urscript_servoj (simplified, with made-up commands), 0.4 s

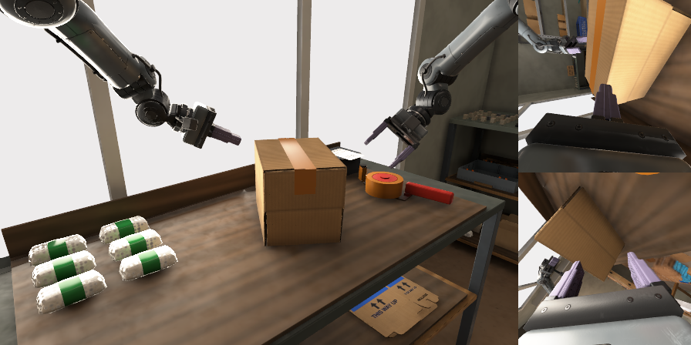R joints 44 45 -82 50 -57 47 -58, 413 -293 1041, -9 82 -57, -60 -50 -62, 80. L joints 48 35 -81 63 -39 39 105, 487 93 1100, -4 -89 -45, 11 44 -89, 0. Torso joints 763. Base. Camera -332 300 1325, 89 -29 -35, -32 -95 -3
right: servoj([0.7699, 0.7902, -1.4328, 0.8776, -1.0005, 0.8277, -1.0205])
right: rq_move(37)
left: servoj([0.8361, 0.6154, -1.4184, 1.1065, -0.6875, 0.6844, 1.8303])
left: rq_move(255)
set_torso([0.763])
set_base([0.000, 0.000, 0.0000])

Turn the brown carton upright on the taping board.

right: servoj([0.6653, 0.7066, -1.2727, 0.7794, -1.1053, 1.0411, -0.7494])
right: rq_move(21)
left: servoj([0.8338, 0.6171, -1.4165, 1.1109, -0.6866, 0.6818, 1.8302])
set_base([0.000, 0.000, -0.0002])
